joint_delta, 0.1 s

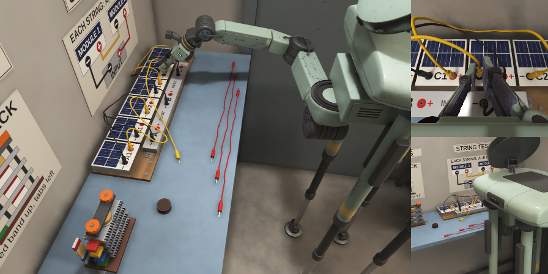R joints 87 91 -76 98 -98 60 16, 798 -334 81, 70 -4 -71, -5 -100 0, 11. Torso joints 574. Camera 499 699 806, 8 -67 -74, -99 -12 -1

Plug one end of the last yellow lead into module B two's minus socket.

R502491489504490495504491
